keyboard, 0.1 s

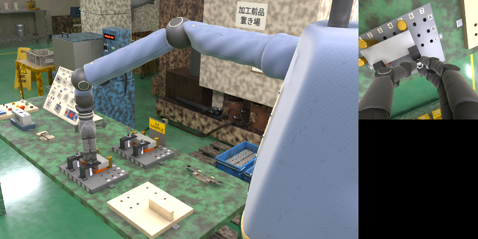R -362 735 1314, 5 99 -10, 34 -11 -93, 4, tips 0 -14 176, 15 13 178, -15 11 178. Base. Camera 825, 1 38 92, 100 -4 0

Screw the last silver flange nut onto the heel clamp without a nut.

> f1 e4 x4
